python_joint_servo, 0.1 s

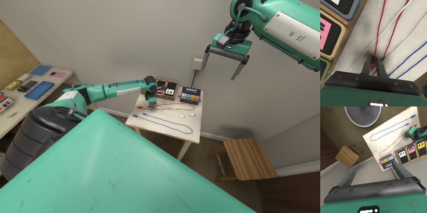R joints 98 7 -80 83 -84 102 -103, 573 67 1211, 0 0 -100, 0 100 0, 110. L joints 31 55 -50 99 58 -83 166, 522 375 819, 0 0 -100, -74 -67 0, 18. Torso joints 727. Camera 117 43 1508, 50 33 -80, 55 -84 0
right.servo_j([1.703, 0.128, -1.393, 1.442, -1.465, 1.779, -1.805])
right.gripper.move(0.110)
left.servo_j([0.542, 0.955, -0.868, 1.728, 1.019, -1.444, 2.905])
left.gripper.move(0.018)
torso.move(0.727)

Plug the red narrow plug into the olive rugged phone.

left.servo_j([0.533, 0.957, -0.869, 1.724, 1.013, -1.432, 2.902])
